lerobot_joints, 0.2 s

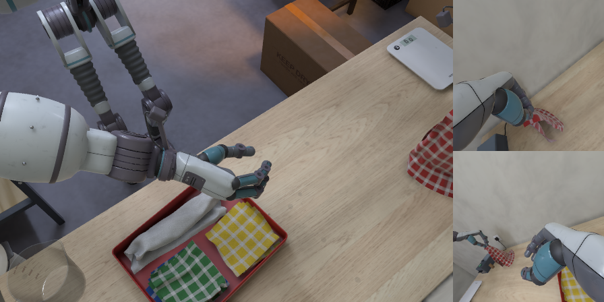R joints 141 39 -131 107 141 12 39, 787 37 1086, -1 91 -40, 100 0 -1, 26, tips 21 35 153, 30 81 155, 6 81 155. L joints 129 49 -98 59 94 -57 2, 961 479 1108, 1 0 -100, -99 13 -1, 0, tips 19 -52 153, 28 -62 154, 6 -66 154. Torso joints 430. Base. Camera 1067 -233 1790, -41 29 -87, 58 81 0
{"right_j1.pos": 141.3, "right_j2.pos": 38.9, "right_j3.pos": -130.7, "right_j4.pos": 107.3, "right_j5.pos": 140.9, "right_j6.pos": 12.2, "right_j7.pos": 39.3, "right_grip.pos": 22, "right_thumb_x.pos": 20.9, "right_thumb_y.pos": 34.5, "right_thumb_z.pos": 153.4, "right_index_x.pos": 29.8, "right_index_y.pos": 81.1, "right_index_z.pos": 154.5, "right_middle_x.pos": 5.6, "right_middle_y.pos": 81.1, "right_middle_z.pos": 154.9, "left_j1.pos": 129.0, "left_j2.pos": 49.4, "left_j3.pos": -97.6, "left_j4.pos": 59.1, "left_j5.pos": 94.3, "left_j6.pos": -56.9, "left_j7.pos": 2.2, "left_grip.pos": 0, "left_thumb_x.pos": 19.3, "left_thumb_y.pos": -51.7, "left_thumb_z.pos": 152.5, "left_index_x.pos": 28.3, "left_index_y.pos": -62.4, "left_index_z.pos": 154.0, "left_middle_x.pos": 5.9, "left_middle_y.pos": -65.6, "left_middle_z.pos": 154.2, "t1.pos": 429.9, "forward.pos": 0.0, "left.pos": 0.0, "turn_left.pos": 0.0}

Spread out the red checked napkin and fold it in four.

{"right_j1.pos": 141.4, "right_j2.pos": 38.8, "right_j3.pos": -130.8, "right_j4.pos": 107.4, "right_j5.pos": 141.0, "right_j6.pos": 12.3, "right_j7.pos": 39.3, "right_grip.pos": 22, "right_thumb_x.pos": 21.0, "right_thumb_y.pos": 34.5, "right_thumb_z.pos": 153.4, "right_index_x.pos": 29.7, "right_index_y.pos": 81.1, "right_index_z.pos": 154.5, "right_middle_x.pos": 5.6, "right_middle_y.pos": 81.1, "right_middle_z.pos": 154.9, "left_j1.pos": 131.2, "left_j2.pos": 50.0, "left_j3.pos": -96.8, "left_j4.pos": 62.1, "left_j5.pos": 93.1, "left_j6.pos": -59.6, "left_j7.pos": 4.4, "left_grip.pos": 0, "left_thumb_x.pos": 25.4, "left_thumb_y.pos": -83.8, "left_thumb_z.pos": 137.9, "left_index_x.pos": 28.9, "left_index_y.pos": -42.2, "left_index_z.pos": 144.1, "left_middle_x.pos": 6.8, "left_middle_y.pos": -54.4, "left_middle_z.pos": 148.4, "t1.pos": 429.8, "forward.pos": 0.0, "left.pos": -0.1, "turn_left.pos": 0.0}
